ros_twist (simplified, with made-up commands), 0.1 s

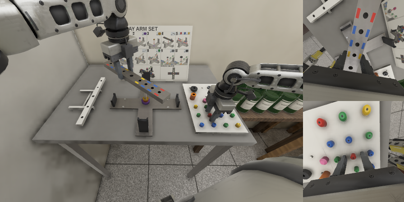R 312 -375 15, 0 0 -100, -94 35 0, 42. L 512 -65 171, 0 0 -100, 47 -88 0, 40. Base. Head -20 46. Camera 116 -27 418, 65 -24 -72, -34 -94 0

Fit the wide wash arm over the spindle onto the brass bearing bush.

right_twist: {linear: {x: 0.000, y: 0.000, z: 0.000}, angular: {x: 0.00, y: 0.00, z: 0.00}}
right_gripper: {position: 0.042}
left_twist: {linear: {x: -0.017, y: -0.092, z: -0.008}, angular: {x: 0.00, y: -0.01, z: 1.90}}
left_gripper: {position: 0.030}
cmd_vel: {linear: {x: 0.000, y: 0.000}, angular: {z: 0.00}}
head: {pan: 0.00, tilt: 0.00}
